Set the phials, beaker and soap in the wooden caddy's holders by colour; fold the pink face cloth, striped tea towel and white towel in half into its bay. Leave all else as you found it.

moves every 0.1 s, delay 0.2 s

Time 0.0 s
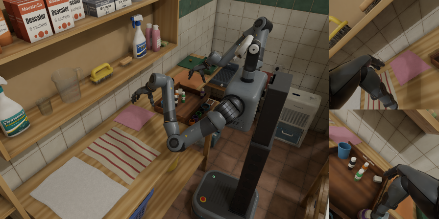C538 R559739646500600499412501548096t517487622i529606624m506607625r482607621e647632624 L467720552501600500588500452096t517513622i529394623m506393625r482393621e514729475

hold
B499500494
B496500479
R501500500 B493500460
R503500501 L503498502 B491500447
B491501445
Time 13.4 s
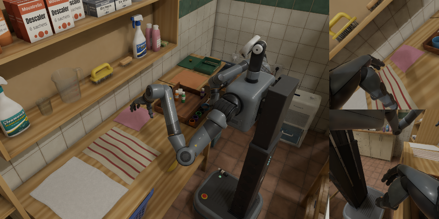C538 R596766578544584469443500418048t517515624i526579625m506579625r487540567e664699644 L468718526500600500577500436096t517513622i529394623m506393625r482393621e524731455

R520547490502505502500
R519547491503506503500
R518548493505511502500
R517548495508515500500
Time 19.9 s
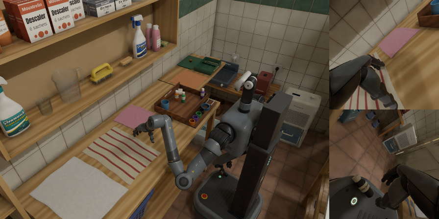C538 R622905571528590468576500566048t517514624i526579625m506579625r487540567e659807558 L468768525500600500577500436096t517513622i529394623m506393625r482393621e524780455

hold
hold
R497504504499500499500
R493509508498500497500
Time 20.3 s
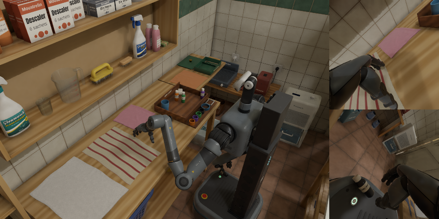C538 R622905571528590468575500566048t517514624i526579625m506579625r487540567e659807558 L468768525500600500577500436096t517513622i529394623m506393625r482393621e524780455

R490513512496500494500
R488516514495500493500
R489516512496500495500e467505519
R492515510498500497500e473503520
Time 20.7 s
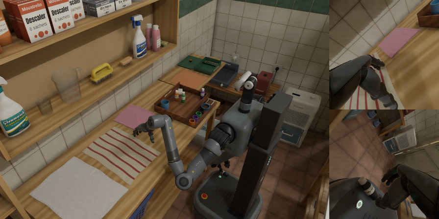C538 R619910575534587464575498566048t517514624i526579625m506579625r487540567e651809561 L468768525500600500577500436096t517513622i529394623m506393625r482393621e524781455

R495515507e478501517 L501500500
R497514504e482501512
R498512502500501500500e483499507
R498510502t500504500i500497500m500497500e485499503
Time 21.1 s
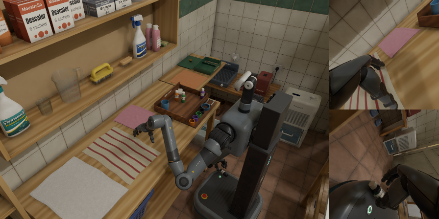C538 R616917578538584462575497566048t517514624i526579625m506579625r487540567e638810569 L468768525500600500577500436096t517513622i529394623m506393625r482393621e524781455

R499506501t500509500i499491500m500491500e491499501
Rt500512500i499488500m500488500
Rt500511500i499488500m500488500
Rt500503500i499494500m500494500
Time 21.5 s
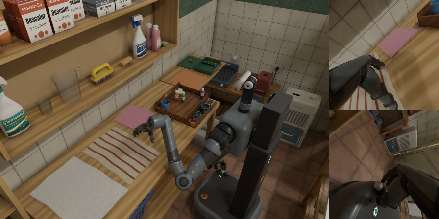C538 R615920579538584461576496565037t517520624i526573625m506574625r487540567e632809571 L468768525500600500577500436096t517513622i529394623m506393625r482393621e524781455

Rt500499500m500499500
R500501500t500504499i500497499m500499499r500500499
Rt501511497i500495498m500497498r500500497
Rt501513497i500494498m500495498
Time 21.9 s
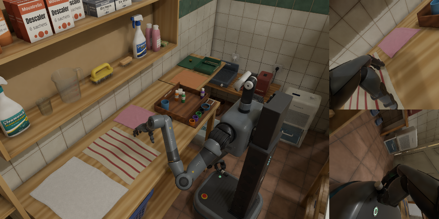C538 R615920579537584461576496565026t517524624i525567625m506566625r487540567e632809571 L468768525500600500577500436096t517513622i529394623m506393625r482393621e524781455

R500499500r500500497
R500494500t501512497i499492498m500494498r500500497
R500489500r500500497
R503484498501500501500r500500497
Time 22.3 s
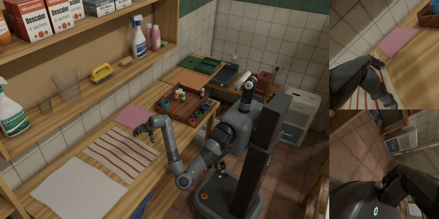C538 R615920579537584461576497565023t517526623i525566625m506565624r487540563e632809571 L468768525500600500577500436096t517513622i529394623m506393625r482393621e524781455

R505480494502500503500r500500497
R510480489503500505500
R514481485505500507500t502512497r500501498
R513486487505500506500
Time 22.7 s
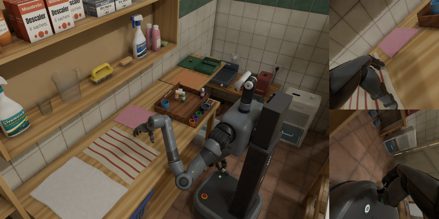C538 R616912577534586463576498565022t517527623i525566625m506565624r487540559e643810569 L468768525500600500577500436096t517513622i529394623m506393625r482393621e524781455

R509491490503500504500
R504496494501500502500t501512497r500501499
R501499498
hold
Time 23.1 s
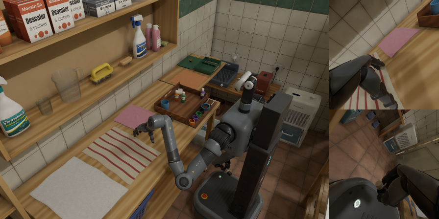C538 R621907572527591468576500565022t517527623i525566625m506565624r487541558e658808564 L468768525500600500577500436096t517513622i529394623m506393625r482393621e524781455

Rr500501499
R500499500
R500497500 L500497500
R500492500e500492502 L500492500e500492500
R500487500e499485503 L500487500e501486500
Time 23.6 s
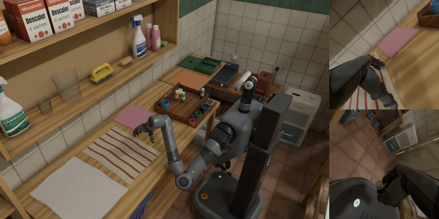C538 R621907572527591468576500565022t517527623i525566625m506565624r486543557e659808563 L468768525500600500577500436096t517513622i529394623m506393625r482393621e524781455

R500482500e499481501 L500482500e501482500
R500478500e502480499 L500478500e499479500
R500474500e504479499 L500474500e496477501
R501476500e503480499 L500476500e498479501
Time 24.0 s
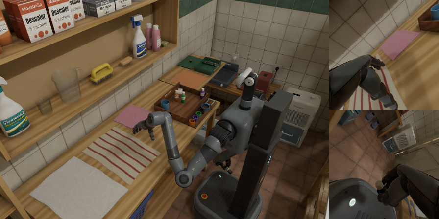C538 R621900572527591468576500565022t517527623i525566625m506565624r486543557e659802564 L468761526500600500577500436096t517513622i529394623m506393625r482393621e523775455

R500480500e500480500 L500480500e500480500
R500481500e499480500 L500481500e501480500
R499479500e500480500 L500480500e500480500
R500480500e500480500 L501481500e500481500
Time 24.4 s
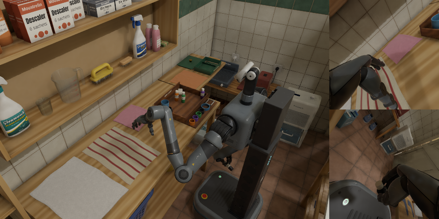C538 R621890572527591468576500565022t517527623i525566625m506565624r486543557e660793564 L468751526500600500577500436096t517513622i529394623m506393625r482393621e523766456

R500481500e500480500 L501480500e500480500
R500481500e499480500 L500481500e501480500
R500480500e499480500 L500480500e501480500
R500480500e500480500 L500480500e500480500
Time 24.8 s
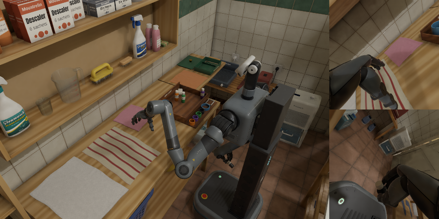C538 R621881572527591468576500565022t517527623i525566625m506565624r486543557e660784564 L468742526500600500577500436096t517513622i529394623m506393625r482393621e523757456

R500480500e500480500 L500480500e500480500
R500480500e500480500 L500480500e500480500
R500479500e500480500 L500480500e500480500
R500480500e500480500 L500480500e500480500
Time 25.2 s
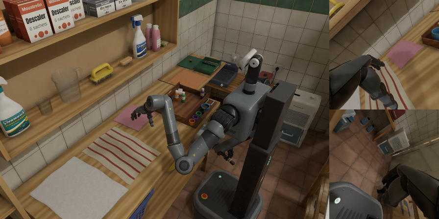C538 R621872572527591468576500565022t517527623i525566625m506565624r486543557e660775564 L468733526500600500577500436096t517513622i529394623m506393625r482393621e523748456

R500481500e499480500 L500481500e501480500
R500480500e500480500 L500480500e500480500
R500480500e500480500 L500481500e500480500
R500484500e497481501 L500484500e502482499
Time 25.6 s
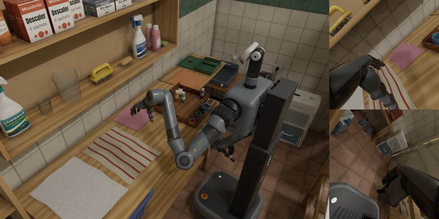C538 R621863572527591468576500565022t517527623i525566625m506565624r486543557e660766564 L468724526500600500577500436096t517513622i529394623m506393625r482393621e523739456

R500490500e496484502 L500490500e504486499
R500495500 L500495500
hold
hold
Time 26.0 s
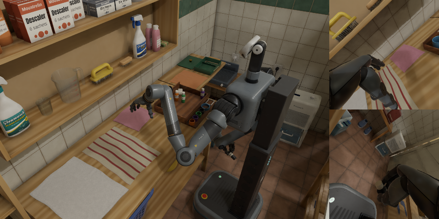C538 R621857572527591468576500565022t517527623i525566625m506565624r486543557e659758564 L468719525500600500577500436096t517513622i529394623m506393625r482393621e524731455

hold
hold
R500499500499497501500
R500497500498493502500
R500495500496488504500
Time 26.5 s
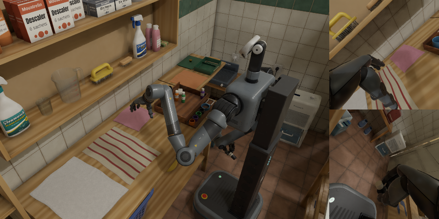C538 R621857572527591468576500565022t517527623i525566625m506565624r486543557e659758564 L468718525500600500577500436096t517513622i529394623m506393625r482393621e524731455

R500494500494483506500
R501493500494479508500
R501493499493477508500
R500492499493476508500
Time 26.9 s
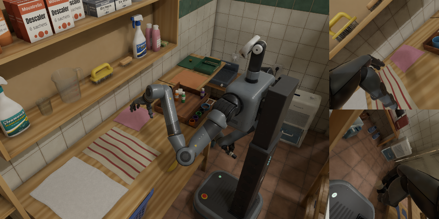C538 R621855572527591468566507575022t517527623i525566625m506565624r486543557e665757566 L468718525500600500577500436096t517513622i529394623m506393625r482393621e524731455

R500492499492476508500
R500492500492477508500e522489523
R500492500493477508500e520488525
R499491500493477508500e519487524
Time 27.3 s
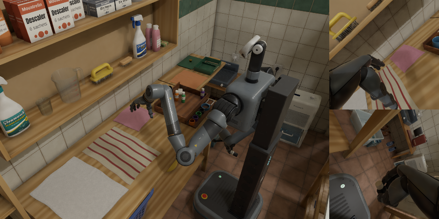C538 R621852572528591468529524593022t517527623i525566625m506565624r486543557e676753572 L468718525500600500577500436096t517513622i529394623m506393625r482393621e524731455

R499491500492477508500
R498491500492476509500
R498491500492476509500
R498491501493477508500
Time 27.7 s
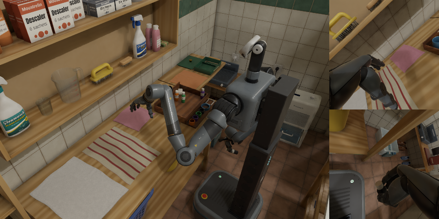C538 R621848571528591468491535593022t517527623i525566625m506565624r486543557e684748583 L468718526500600500577500436096t517513622i529394623m506393625r482393621e524731455

R499491500493477508500e508484528
R499491500492477508500
R498490501492477508500
R497489501492477508500m500496499
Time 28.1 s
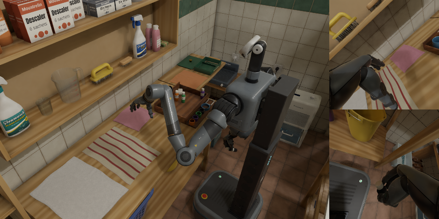C538 R620844571528591469454541579022t517527623i525566625m506565624r486543557e689741594 L468718525500600500577500436096t517513622i529394623m506393625r482393621e524731455

R497487500492477508500
R497485500492477508500
R497483500492477508500e495480530
R496482500493477509500e492479531
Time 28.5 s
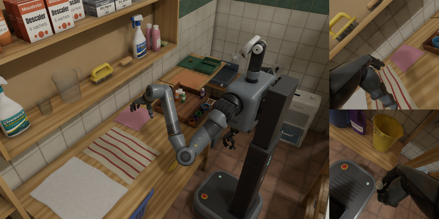C538 R619839571528591468425541551022t517527623i525566625m506565624r486543557e691733606 L468718526500600500577500436096t517513622i529394623m506393625r482393621e524731455

R496482500493477508500e489480529
R496482500492477508500
R496481500491476508500
R495479500491476507500
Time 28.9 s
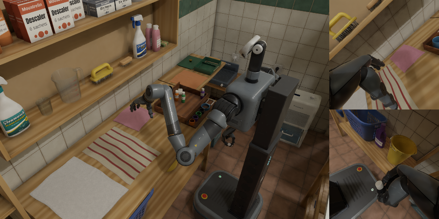C538 R618831571528591469407534516022t517527623i525566625m506565624r486543557e688724619 L468718526500600500577500436096t517513622i529394623m506393625r482393621e524731455

R493476500491477506500
R491473501491478505500
R490472501491480504500e458470532 L500500500
R491473500491482503500e456470527
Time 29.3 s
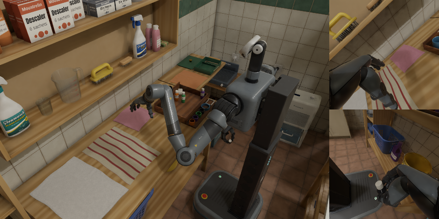C538 R616822571528590467405522478022t517527623i525566625m506565624r486543557e678714633 L468718526500600500577500436096t517513622i529394623m506393625r482393621e524731455

R492474499492484502500e452470523
R492475499492485502500e443467520
R493479500494488501500
R494484501496492500500
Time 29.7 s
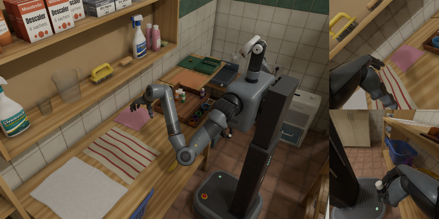C538 R612809570532588464414511450022t517527623i525566625m506565624r486543557e660701645 L468718526500600500577500436096t517513622i529394623m506393625r482393621e524731455

R496487499497494499500
R497488499498495499500e451476500
R494493502500497500500e478487499 Le500499500
R494492503500496500500e528506501 Le499500500
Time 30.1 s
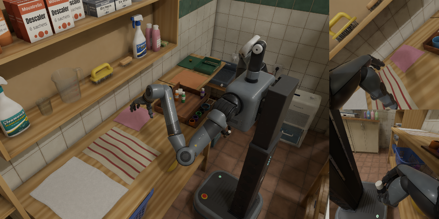C538 R610802571535586463422505438022t517527623i525566625m506565624r486543557e639688649 L468718526500600500577500436096t517513622i529394623m506393625r482393621e524731455

R500486501496495499500e511501501
R511480498494491497500e506494501
R511470498493490495500e506484501
R502457502493493494500e506473499
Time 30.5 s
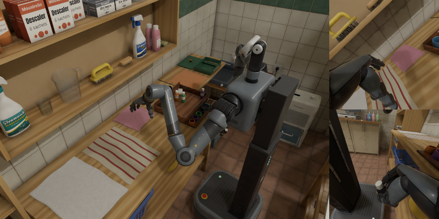C538 R604798572533587463423502437022t517527623i525566625m506565624r486543557e635685649 L468718526500600500577500436096t517513622i529394623m506393625r482393621e524731455

R490451506494498494500e511469498
R486450506493500495500e515471497
R484451509493501494500e509470495
R481452511493502494500e507472494
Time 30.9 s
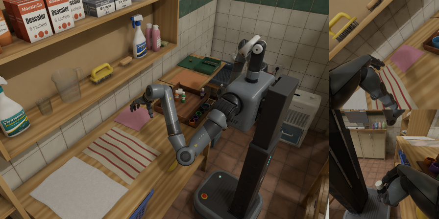C538 R605784572541581459429501430022t517527623i525566625m506565624r486543557e639675649 L468718526500600500577500436096t517513622i529394623m506393625r482393621e524731455

R476456515493503494500e506477495
R471460519493503494500e502486496
R466466523493503495500e498495499
R463472527494504495500e494503501
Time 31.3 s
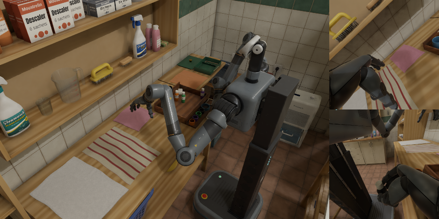C538 R597760578547572450427500432022t517527623i525566625m506565624r486543557e643663646 L468718526500600500577500436096t517513622i529394623m506393625r482393621e524731455

R462480528495503496500e490509503
R464489527496502497500e486515504
R465497527e483517504
R465502527e480518503
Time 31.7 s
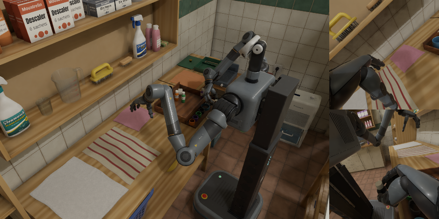C538 R584749587550565443424500435022t517527623i525566625m506565624r486543557e641664647 L468718526500600500577500436096t517513622i529394623m506393625r482393621e524731455

R471508522e482521503
R480516516e488526503
R489519510500501500500e493526502
R496517504e521552503 Le499501501
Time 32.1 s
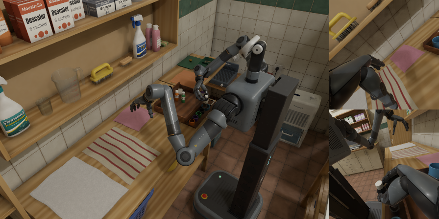C538 R567749600551563441424500435022t517527623i525566625m506565624r486543557e632672648 L468718526500600500577500436096t517513622i529394623m506393625r482393621e524731455

R499510501e517541502
R501506503e507513500
Re506502500
Re506502500
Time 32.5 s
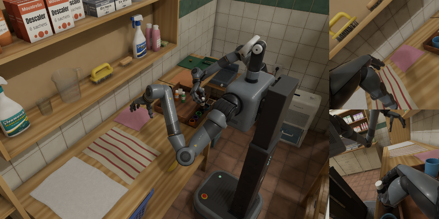C538 R564755602550562440424500435022t517527623i525566625m506565624r486543557e635688649 L468718525500600500577500436096t517513622i529394623m506393625r482393621e524730455

Re507502500
Re506502500
Re506501500
hold
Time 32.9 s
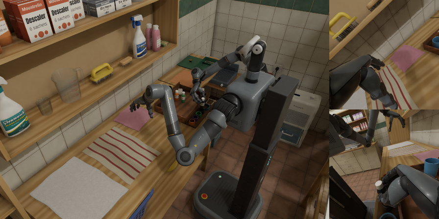C538 R564756603550563440423500436022t517527623i525566625m506565624r486543557e635688649 L468718525500600500577500436096t517513622i529394623m506393625r482393621e524731455

hold
hold
R499502498499500500500
R499505497498500500500
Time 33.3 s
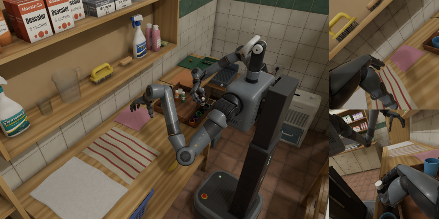C538 R564756603550563440423500436022t517527623i525566625m506565624r486543557e635688649 L468718526500600500577500436096t517513622i529394623m506393625r482393621e524731455

R500509498
R500512499
R500513499
R500513500
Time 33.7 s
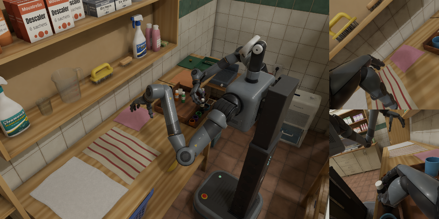C538 R564758602550561439423499436022t517527623i525566625m506565624r486543557e634690649 L468718526500600500577500436096t517513622i529394623m506393625r482393621e524731455

R500512500
R500509500
R500505500
hold
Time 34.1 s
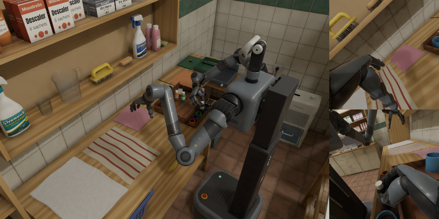C538 R564764602550561439423499436022t517527623i525566625m506565624r486543557e632693649 L468718526500600500577500436096t517513622i529394623m506393625r482393621e524731455

hold
Rt501509498i500494499m500497499
Rt500503500i500498500m500499500
Rt500499500i500501500m500501500
Rt500499500i500501500m500501500
